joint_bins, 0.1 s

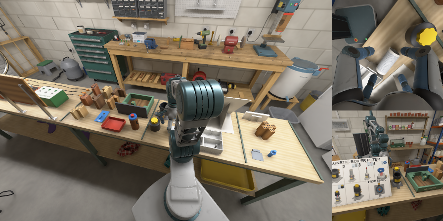R joints 35 -10 -16 142 0 54 25, 388 -186 111, 0 1 -100, 64 -77 -1, 97, tips 0 -59 157, 58 0 157, 0 58 157, -58 0 157. Torso joints 588. Base. Camera 7 117 713, 59 -40 -71, -56 -83 0

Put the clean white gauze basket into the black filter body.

126 132 129 127 130 127 139 156 128 128 128 128 128 128 128 128 128 128 128 128 128 128 128 128
